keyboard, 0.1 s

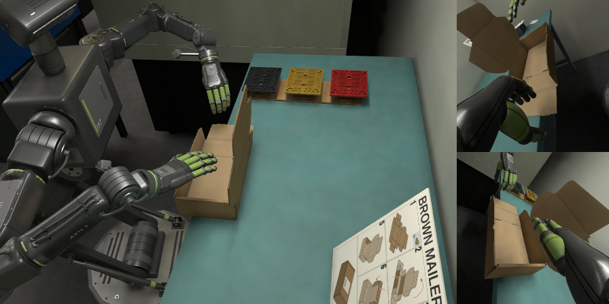R -192 701 600, 16 97 18, 63 -24 74, 30, tips 56 104 74, 27 143 96, 4 153 102, -18 145 97, -40 123 85. L -135 763 1021, 3 99 -14, -20 15 97, 57, tips 15 -10 124, 22 -82 126, 4 -83 126, -13 -84 122, -27 -85 109. Base. Camera 1690, -8 69 72, 99 11 0

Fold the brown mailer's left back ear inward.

R> w1 L> f1 w3
